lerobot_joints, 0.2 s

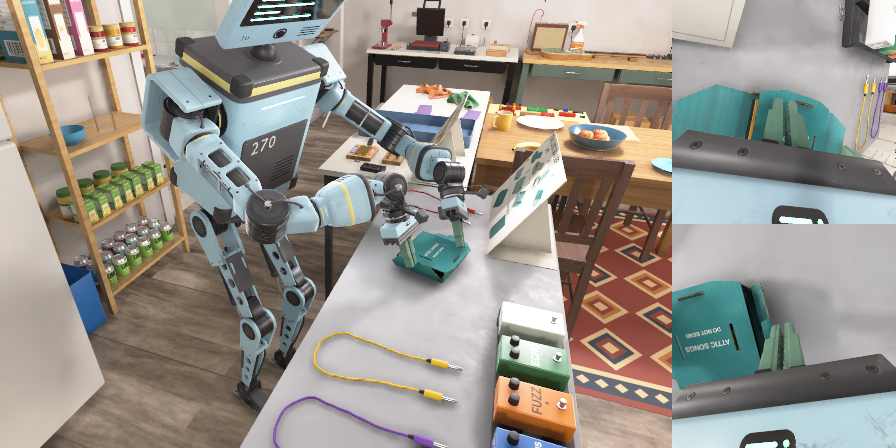R joints 80 10 -73 82 41 -86 -114, 563 -7 66, 36 3 -93, 0 -100 -3, 4. L joints 64 36 -51 83 64 -50 -141, 624 173 53, 48 -49 -72, 0 -83 56, 5. Torso joints 460. Base. Camera 964 -875 716, -51 70 -50, 80 60 0
{"right_j1.pos": 80.2, "right_j2.pos": 9.8, "right_j3.pos": -72.7, "right_j4.pos": 81.6, "right_j5.pos": 40.8, "right_j6.pos": -85.7, "right_j7.pos": -114.2, "right_grip.pos": 4, "left_j1.pos": 63.7, "left_j2.pos": 35.6, "left_j3.pos": -50.8, "left_j4.pos": 83.0, "left_j5.pos": 64.3, "left_j6.pos": -49.8, "left_j7.pos": -140.7, "left_grip.pos": 5, "t1.pos": 460.3, "forward.pos": 0.0, "left.pos": 0.0, "turn_left.pos": 0.0}

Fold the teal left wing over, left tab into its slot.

{"right_j1.pos": 80.0, "right_j2.pos": 6.3, "right_j3.pos": -74.6, "right_j4.pos": 81.6, "right_j5.pos": 35.1, "right_j6.pos": -84.5, "right_j7.pos": -109.3, "right_grip.pos": 7, "left_j1.pos": 63.7, "left_j2.pos": 35.2, "left_j3.pos": -51.1, "left_j4.pos": 82.6, "left_j5.pos": 64.2, "left_j6.pos": -50.0, "left_j7.pos": -140.7, "left_grip.pos": 7, "t1.pos": 459.7, "forward.pos": 0.0, "left.pos": 0.0, "turn_left.pos": 0.0}
